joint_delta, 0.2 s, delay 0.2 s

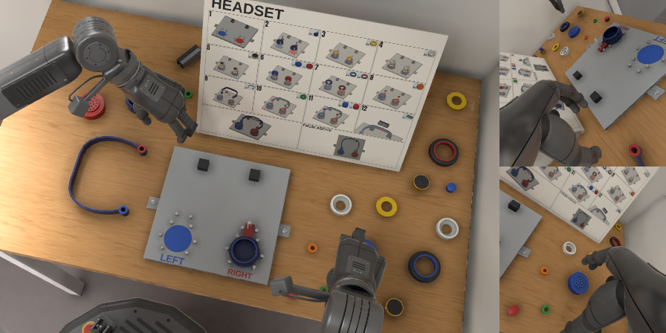R joints 15 26 -4 119 31 -90 3, 444 -248 120, 0 0 -100, 96 27 0, 96, tips 15 -12 123, 24 105 124, 6 106 125, -10 40 66, -21 39 60. L joints 43 36 -39 87 79 -77 -49, 487 167 94, 0 0 -100, -20 98 0, 60, tips 15 -9 124, 24 -84 126, 6 -85 126, -10 -40 66, -22 -39 60. Torso joints 302. Base. Camera 203 -222 1083, 30 20 -93, 58 -81 1

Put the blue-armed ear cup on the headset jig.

Rt500500500i500500500m499500500r500500500l501499500 L613480484227592338120499t500501500i500500500m500499500r500500500l501499500 B500500500
